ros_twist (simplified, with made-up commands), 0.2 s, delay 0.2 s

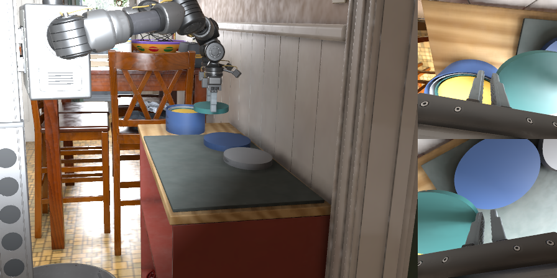R 604 -1 139, 0 -1 -100, -33 -94 1, 13. L 675 208 139, 0 0 -100, -33 -95 0, 14. Base. Camera -107 -1642 451, 38 90 -23, 92 -39 2

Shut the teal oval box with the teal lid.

right_twist: {linear: {x: -0.005, y: 0.027, z: 0.002}, angular: {x: 0.00, y: -0.03, z: -0.03}}
right_gripper: {position: 0.015}
left_twist: {linear: {x: 0.003, y: 0.027, z: 0.001}, angular: {x: 0.00, y: -0.01, z: -0.02}}
left_gripper: {position: 0.015}
cmd_vel: {linear: {x: 0.000, y: 0.000}, angular: {z: 0.00}}
